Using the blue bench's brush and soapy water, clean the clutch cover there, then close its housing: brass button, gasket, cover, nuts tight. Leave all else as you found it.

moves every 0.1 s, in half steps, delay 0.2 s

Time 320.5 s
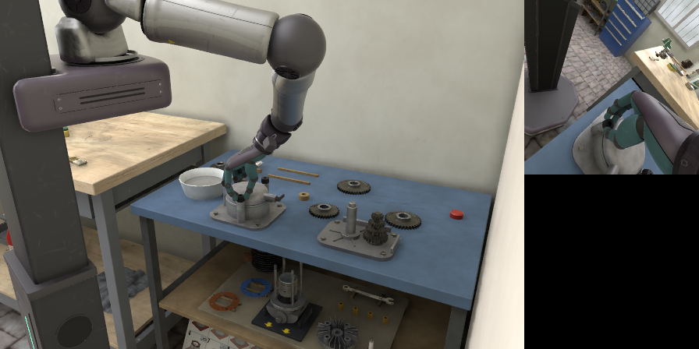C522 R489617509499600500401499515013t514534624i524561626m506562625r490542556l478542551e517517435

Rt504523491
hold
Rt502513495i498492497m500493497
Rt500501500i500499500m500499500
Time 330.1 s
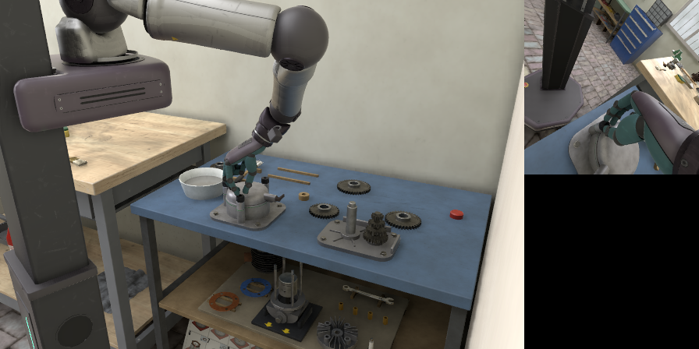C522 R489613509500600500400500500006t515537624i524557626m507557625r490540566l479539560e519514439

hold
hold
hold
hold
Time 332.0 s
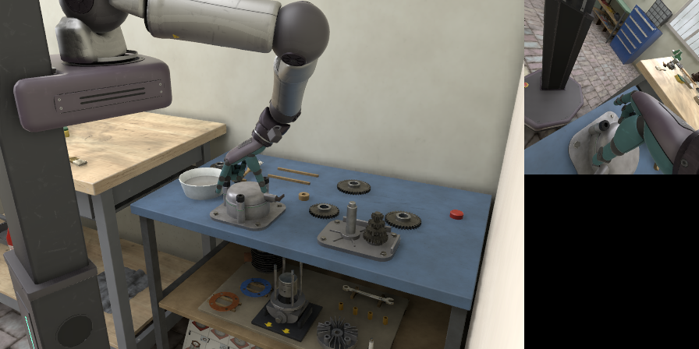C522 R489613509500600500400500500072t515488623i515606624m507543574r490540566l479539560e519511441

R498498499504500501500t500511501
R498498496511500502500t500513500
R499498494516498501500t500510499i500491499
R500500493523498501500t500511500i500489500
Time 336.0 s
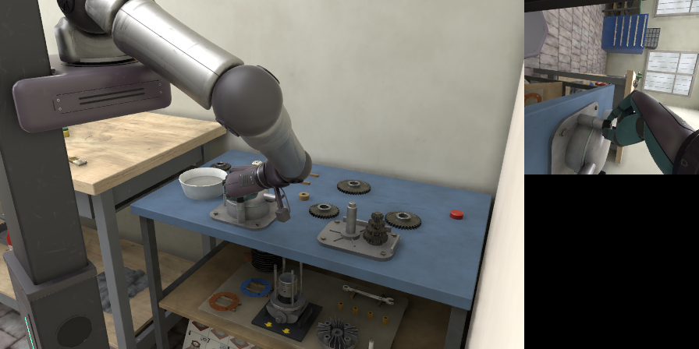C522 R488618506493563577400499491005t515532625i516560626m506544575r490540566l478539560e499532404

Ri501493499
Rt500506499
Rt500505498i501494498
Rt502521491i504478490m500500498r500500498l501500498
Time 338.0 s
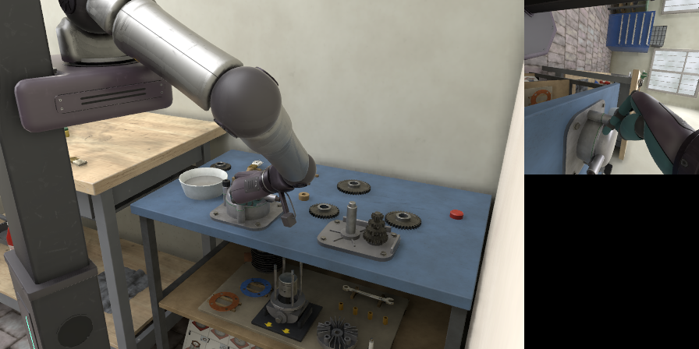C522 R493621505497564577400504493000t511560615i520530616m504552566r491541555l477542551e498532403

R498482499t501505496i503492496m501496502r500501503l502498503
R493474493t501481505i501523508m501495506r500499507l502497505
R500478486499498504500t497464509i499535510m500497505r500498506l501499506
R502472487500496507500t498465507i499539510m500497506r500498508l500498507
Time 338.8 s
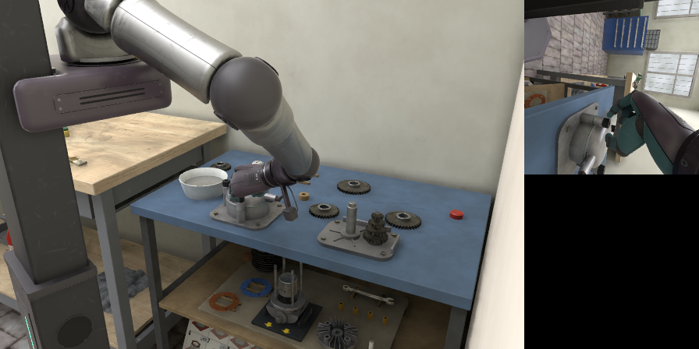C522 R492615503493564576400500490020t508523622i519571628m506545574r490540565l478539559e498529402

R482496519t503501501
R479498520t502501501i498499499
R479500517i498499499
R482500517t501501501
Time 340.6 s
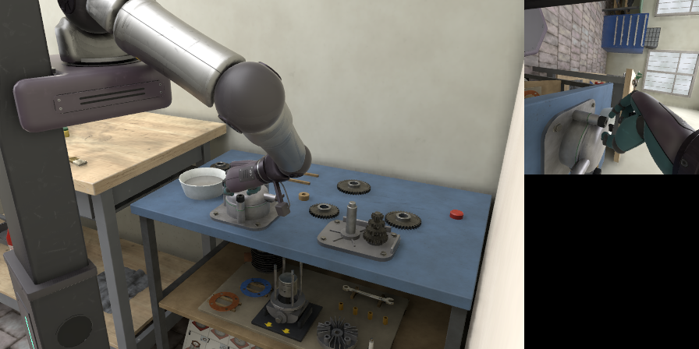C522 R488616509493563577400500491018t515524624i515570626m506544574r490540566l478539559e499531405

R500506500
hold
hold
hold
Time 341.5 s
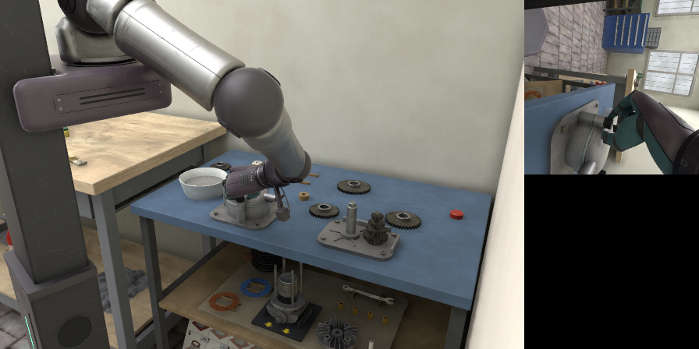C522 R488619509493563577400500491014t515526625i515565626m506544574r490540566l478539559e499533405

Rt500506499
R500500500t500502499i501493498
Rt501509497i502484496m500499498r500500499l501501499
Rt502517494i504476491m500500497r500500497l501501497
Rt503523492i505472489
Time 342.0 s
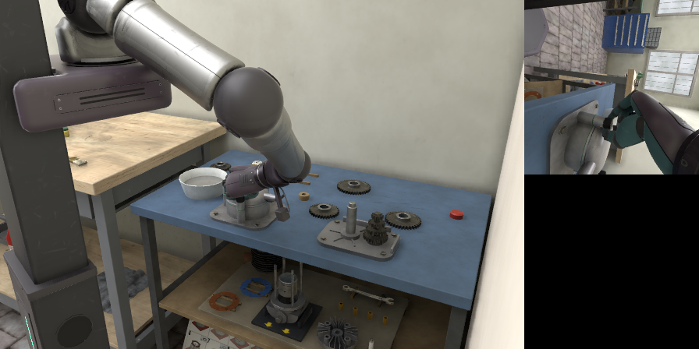C522 R488619509493563577400500491009t515531625i515564627m506544574r490540566l478539559e499533405

Rm500500497r500500497
Ri505475490m500500497r500500497l501500498
Rm500500497l501500498
Rm500500497r500500497l500500498
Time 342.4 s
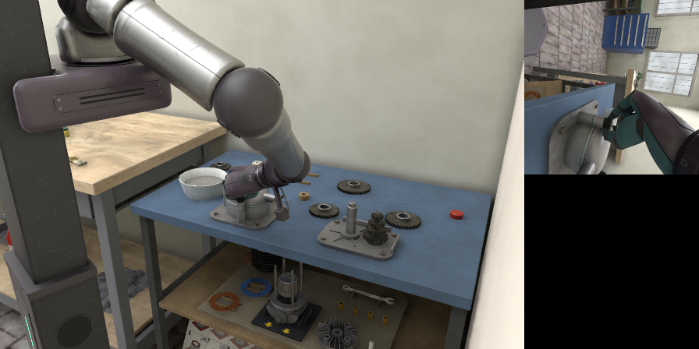C522 R488619509493563577400500491006t515531624i516560626m506544571r490540563l479540557e499533405

R499500497500506500500t503523492m500500497r500500497l500500498
R499498497500518500500
R497498498500528500500m500500497r500501497l500501498e476500467
R497498498500534500500i505475490m500500497l500501498e474496463
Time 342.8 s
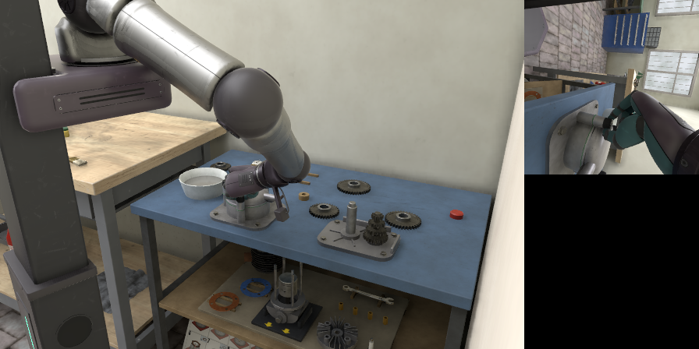C522 R488619509494563577400500492007t515531624i515560626m506544567r490540560l479540554e499533405

R497502493500530500500
Rt501502501i500501501m499499508r500500508l501499507
Rt502505499i501494498
Rt504515495i503486494m499499504r499500504l501499504
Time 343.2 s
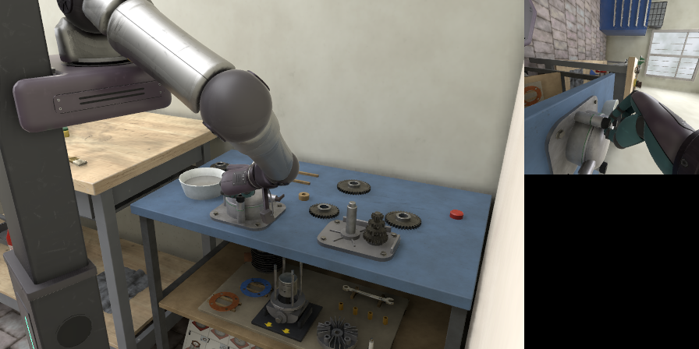C522 R488618510507563578400499510001t513534624i516555625m507545565r490541557l478541552e495533400

Rt503507498i501495498m500499502r499500503l500500502
Rt503512497i502491497m500499498r500500499l500500499
Rt503514496i501489496m500499498r500500498l500500498
R499502497t503510497i501493497r500500498l501500499
R498500499t502500499i499503499m500499500r500500501l501500501
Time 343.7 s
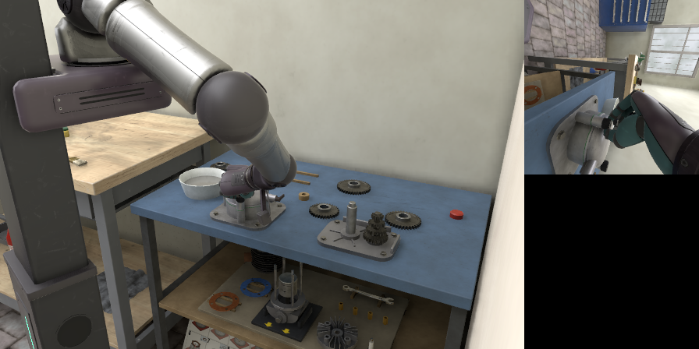C522 R488618510508563578401499512003t513533624i516557626m506544574r490540565l478539559e494533399

Rt502494500i499510500m500499502r500500503l501500503
Rt502494500i499510500
hold
hold
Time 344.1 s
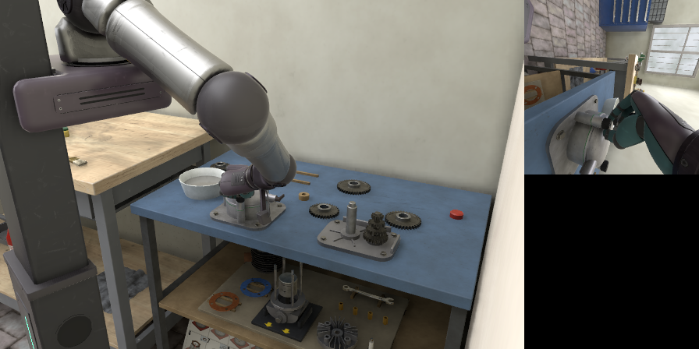C522 R488619510509563577401499512007t514530624i516561625m507544574r490540565l479539559e494533399

R498500499498498499500
R500500500498494499500
R502500497500486500500
R505500496500478500500
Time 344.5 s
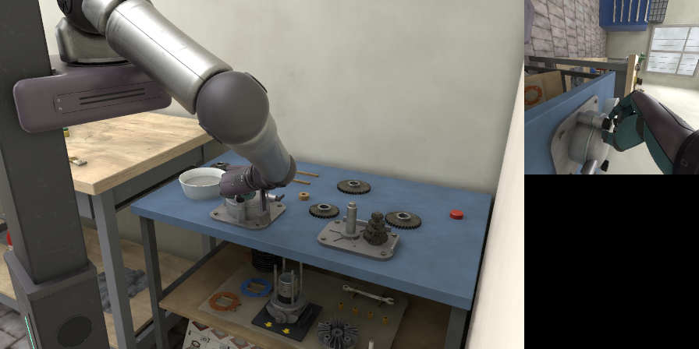C522 R488619509509563577401499512014t515527624i515567625m507544574r490540566l479539560e494533399

R503502495500472500500
R505502496500470500500
R502500497500478500500
hold
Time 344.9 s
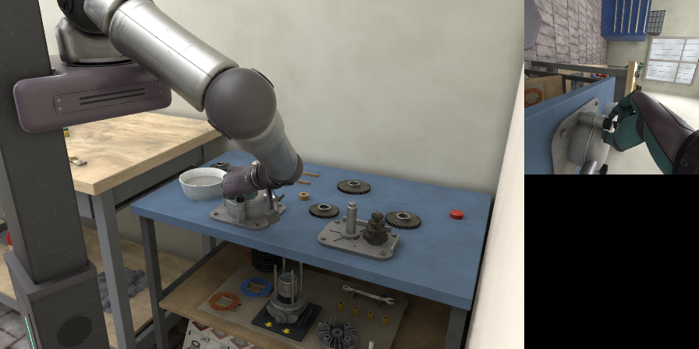C522 R488619509502563578400500503014t515527624i515567625m507544574r490540566l479539560e497532402

R498500499
hold
hold
hold
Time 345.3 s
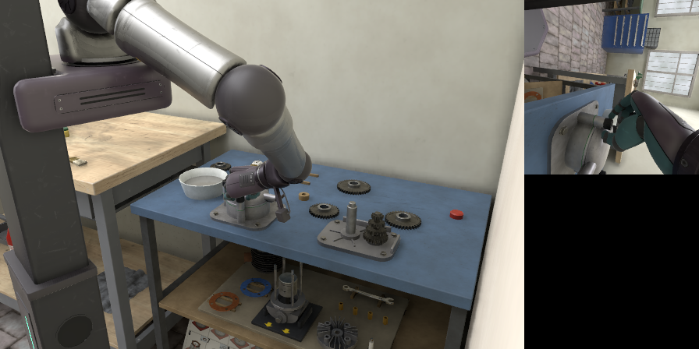C522 R488619508493563577400499491014t515527624i515567625m507544574r490540566l479539560e500532405

hold
Rt500506500i500495500
Ri501491500
Ri500493500
Rt500501500i500499500
Rt501514496i502488496m500500498r500500499l500500499
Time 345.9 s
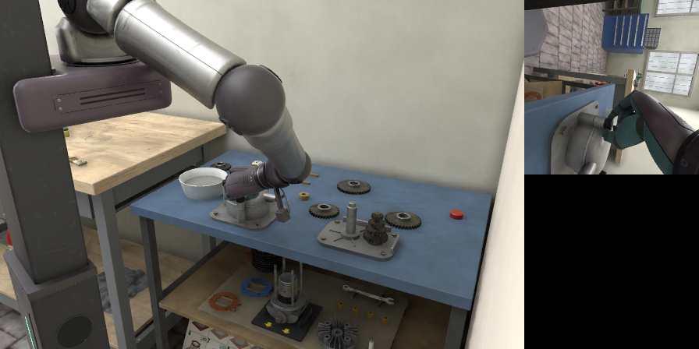C522 R488619508493563577400499491009t515530625i516564626m507544574r490540566l479539560e500532406

R497500501t502527490i504476490m500500497r500500497l500500497
Rt504535484i506467484
Rm500500497r500500497l501500497
Rt504534484i506467484m500500497r500500497l501501497
hold
R497506515501502498500t498498502i499500501m499499503r500500504l500500504
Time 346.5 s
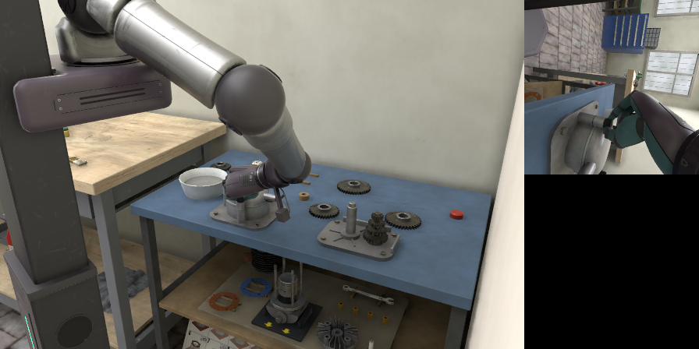C522 R488619508493563577400499491002t516535623i516559624m507544572r490540563l479539557e500532405

R494508530500512500500t499498502i499501501m499499503r500500504l500499504
R487502530502522501500t504505499i501490495m500499500r500501501l500500501
R488502533502532501500t501495503i500496498m500499500r500500501l500500501
R494502527503534499500t499502500i500497499m500500499r499500500l500500499
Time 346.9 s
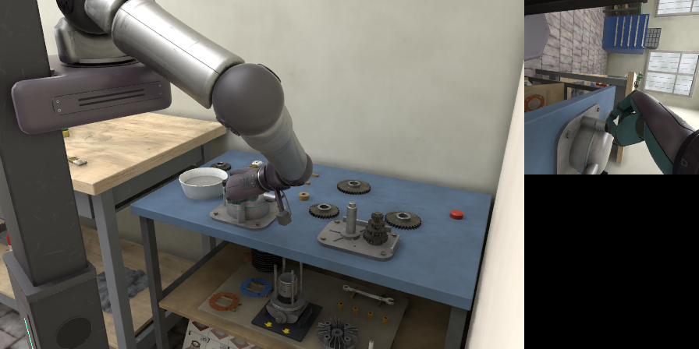C522 R489619504494564577400500493000t515545620i517558625m506544574r490540564l479539558e499531403

R497502527503526499500i499498500r499500500
Rm500500498r500501498
Rl500500499
hold
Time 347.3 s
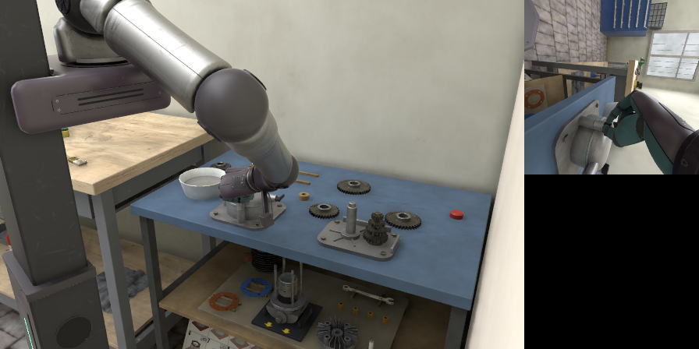C522 R487619505507563577400500510000t519536624i518555623m506543572r490540564l479539558e493532397

R505502525
Rm500500499l501500499
R502504526502504501500t498499500i499504501m500500503r500499503l501500502
R500502524501512498500t498509497i500496499m500500502r500499502l501500501
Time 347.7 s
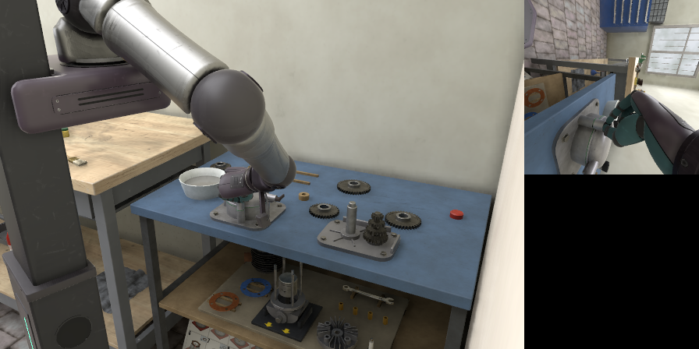C522 R487619505509563577401500512000t518537624i517554624m506543571r490541563l478539557e493532397

R499502523501518498500t500518494i502489496m500500498r500500499l500501499
R498502525501520498500t501525490i503483492m500500497l500500497
R499502523501518498500t501526489i503482491m500500497r500500497
Rt500523490i502484492m500500497r500500497l501501498
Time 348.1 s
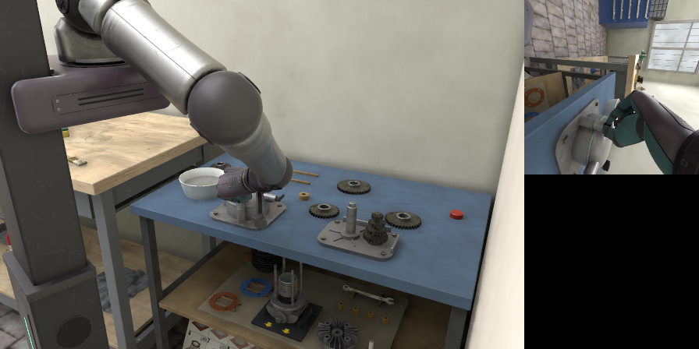C522 R487619506512564576401499516000t518535624i517553623m506543572r490540564l479539558e491532396

Rt500521492i503486494m500500497l501501498
Rt498520493i501488495m500500497r500500497l501501498
Rt496519493i498489495m500500497r500500497l500500498
Rt497518494i499490496m500500497l500500498
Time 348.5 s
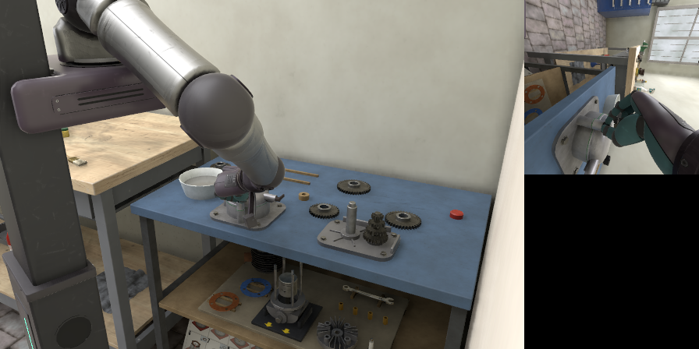C522 R487618506518563575403499524000t522535624i521552623m506543568r490541560l479540555e489533393

R503504524503502499500t498515495i500492497r499501498
R502502526503508499500t499514495i501493497m500501498l500501499
R499504526503514499500t498513496i500494498
R499502526501518498500t498512496i500495498r500501499l500501499e496508499
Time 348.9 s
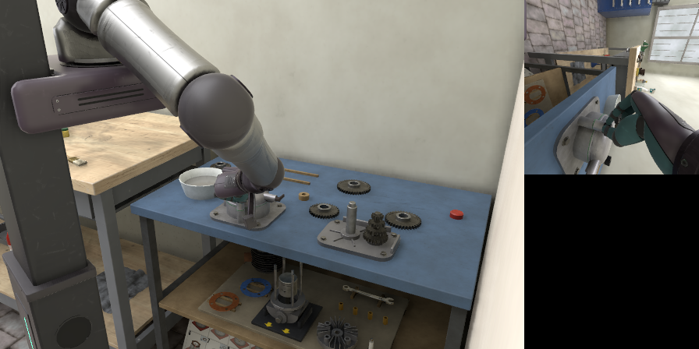C522 R486619506518564575403500524000t518536624i517552623m506544565r490541558l479540552e489533393

R499502526501518498500t498513495m500501499l500501499e499504502
R499502526502514501500i501495498r500501499e504504505
Rt499515495i501495498r500501499e503506507
Rt499519494i501492497
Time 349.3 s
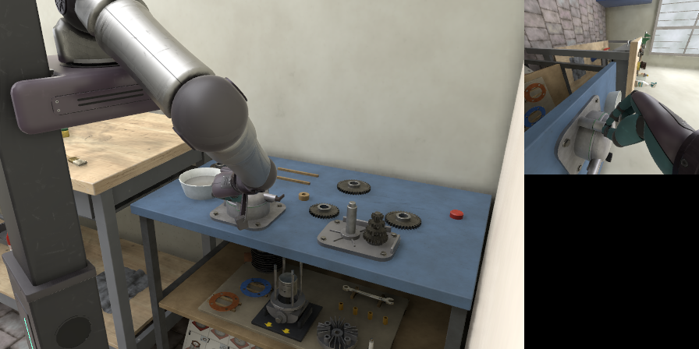C522 R486619506525564573405500532000t518534624i517551623m506545563r490542557l478542551e487533392

Rt500523491i502489495
R506502523501500498500t500524491i502488495
Ri502489495
Rt499523492
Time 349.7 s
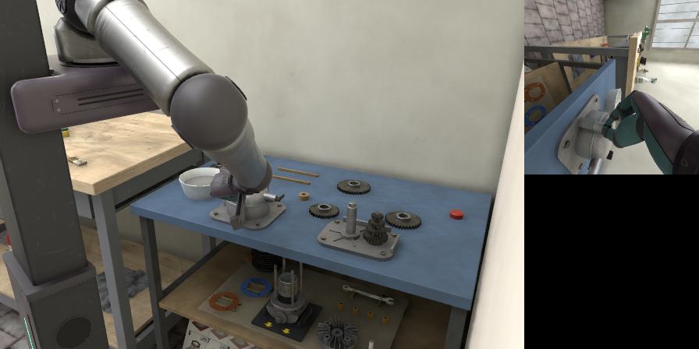C522 R485619506527564572407499536000t518533624i517550622m506545563r490543556l478542551e487532391

R503504517
R502502508t499521493i501491496
R499500502t498519494i500492497
R496498495t498517494i500494497
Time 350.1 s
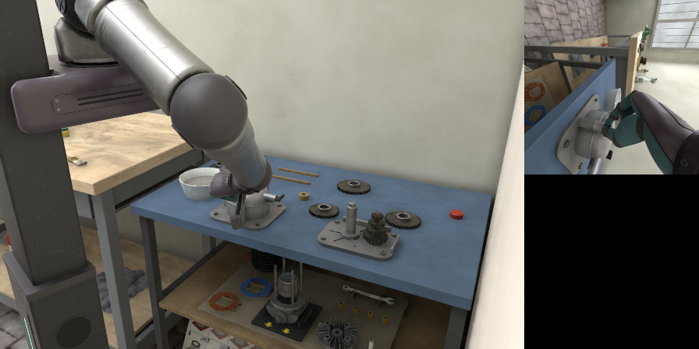C522 R486618506527563572407499536000t519534624i518551623m506545563r490543556l478542551e487532391

R493488493t498514495i500495498
R490474491t499510496i501497498
R488456492497496501500t498507498i500498499
R491438496491490503500t498504499i500498499
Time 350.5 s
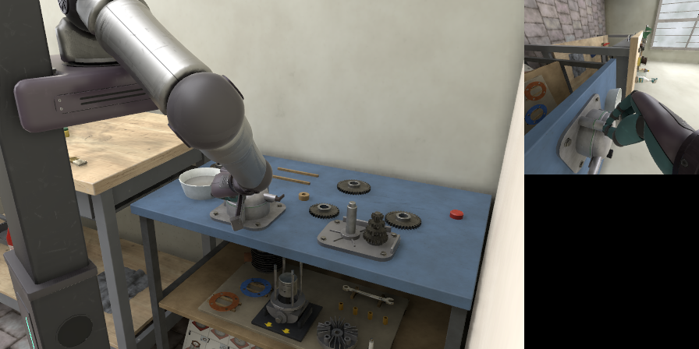C522 R486619505528563572407500536000t518538624i517553624m506545563r490543556l478542551e486532390

R499450502488488504500m500499502r500500501l500499501
Rt499504499i500498500r500500502l500499502
R501490503496496502500t499496501i499506502m500498511r500498510l501497509
Ri499505502l501498508
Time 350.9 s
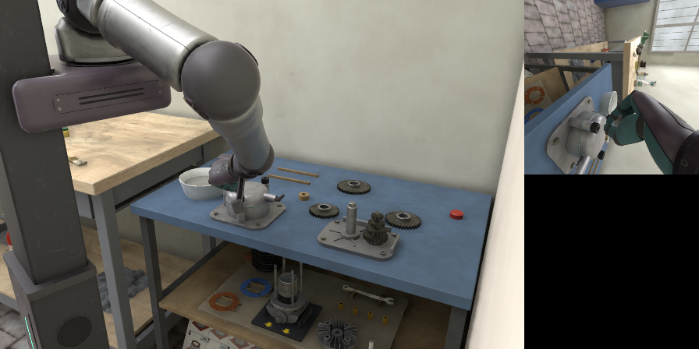C522 R485610504523567570405500532000t517540623i517553623m506545564r490543556l478542551e491522391

Rt499495501
Rl500500502
hold
Rt499495502i500507502m499500505
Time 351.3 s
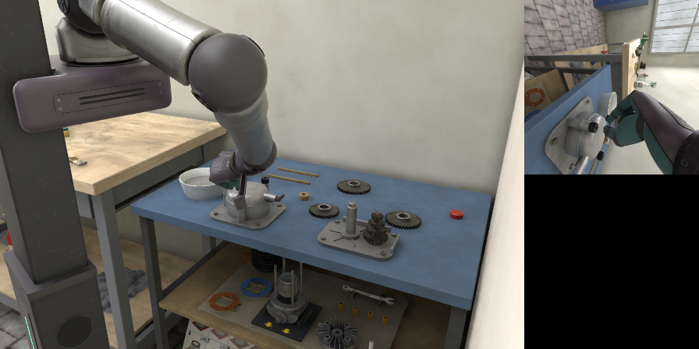C522 R485610504522568570405500531000t515536624i516558626m506543574r490541566l479539560e493520392

Rt499481503i499522503m499505523
Rt499464502i504536501m498528544
Rt500459498i505538497m499552545
Rt501468496i506528495m498556528
Ri506514497m503536508
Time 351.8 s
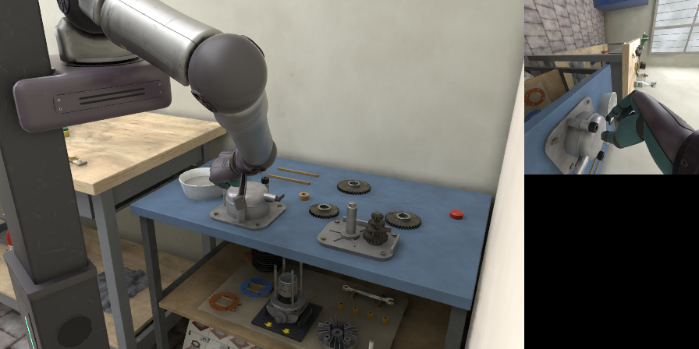C522 R485610504522568570405500531017t514526626i515572628m506544588r490541566l479539560e493520392

Rm502519500
Ri502501500
Rt500505501i500492501m501493500
R499498502497498501500t500512501i500488501m500488500
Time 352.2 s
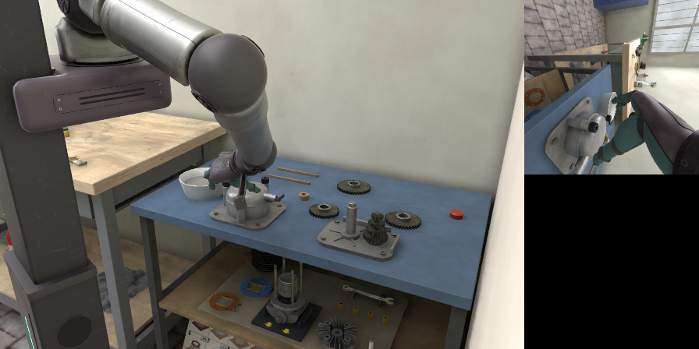C522 R485610504522568570405500531096t515488623i523606624m506602625r490541566l479539560e493520392

R501498503494494501500t500514501i500487500m500488500
R502498504491488503500t500513500i500489500m500488500
R505500503486484503500t500512500i500488500m500488500
R507502504481478504500t500513500i500487500m500488500
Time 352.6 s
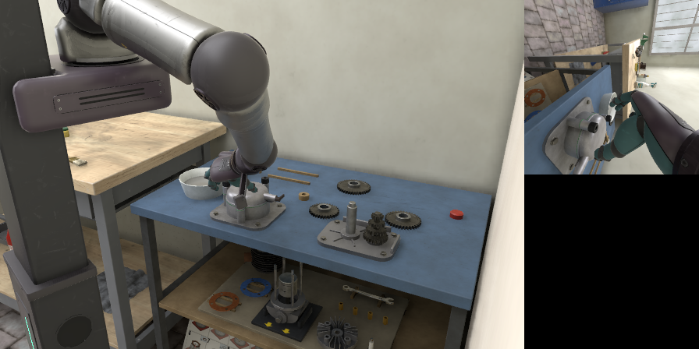C522 R485609505521569569405500530081t515498624i524594625m506594625r490541566l479539560e495520393

R506502506478474504500t500513500i500488500m500488500
R506500509473468504500t500511500i500488500m500488500
R508500510469466503500t500510500i500489500m500488500
R507500512467462502500t500509500i500495500m500495500
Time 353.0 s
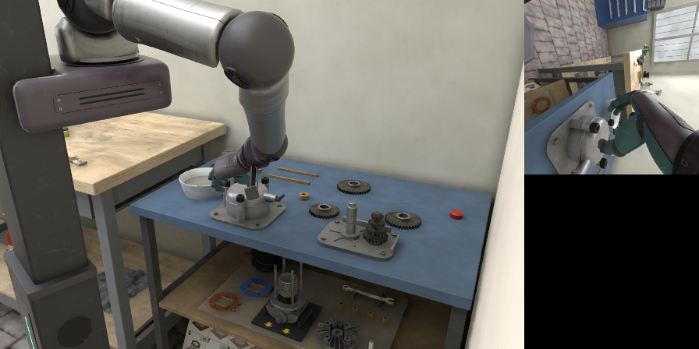C522 R485610505512576564402500518052t515513624i524579625m506580625r490541566l479539560e504513402

R508500513464460500500t500502500i500496500m500495500
R507500512463458497500t500503500i500498500m500498500
R505502513463458494500
R504502512464458493500t501512498i499494499m500495498r500500498l500500498
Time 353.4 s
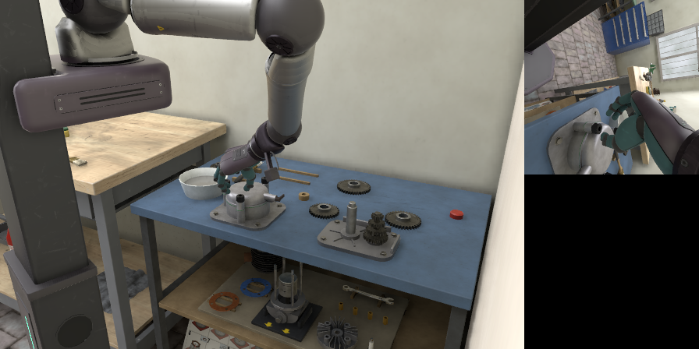C522 R486611506498587550400499496032t515523624i524570625m506570625r490541566l479539560e515505420

R504502512465460491500t500504499i500498499m500498499r500499500l501500500
R504502512467460488500t499500500i500501500m500501500
R502502511470462487500t499496501i501503501r500500501l500500501
R502502511473464487500m500502501
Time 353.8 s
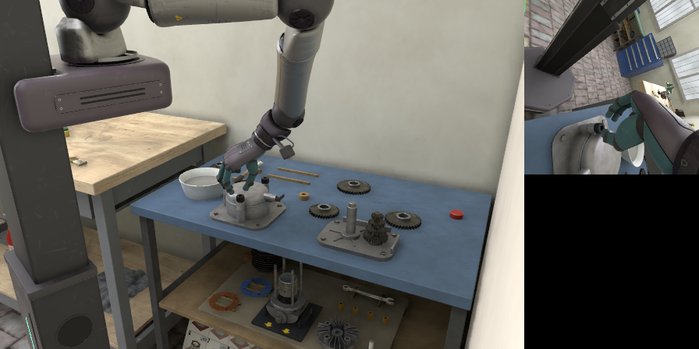C522 R487611507491595531403499475023t516529624i523566625m506566624r490541565l479539559e521498444

R500502510475468488500
R500502507477472487500
R499502504482478488500
R498502503487484491500
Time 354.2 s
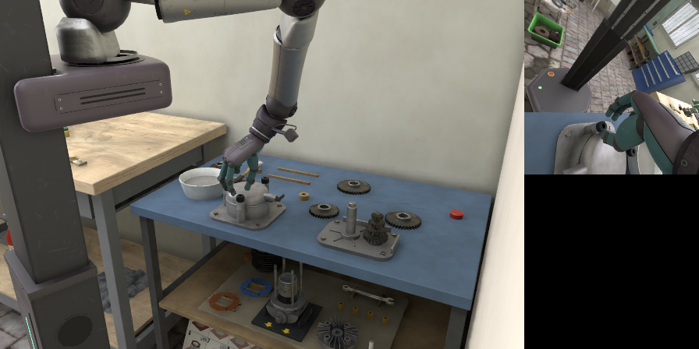C522 R488612509494599510412500452027t515526624i524568626m506568625r490540566l479539560e520495463

R499502502492488494500
R500510500
R498516499
R499522497
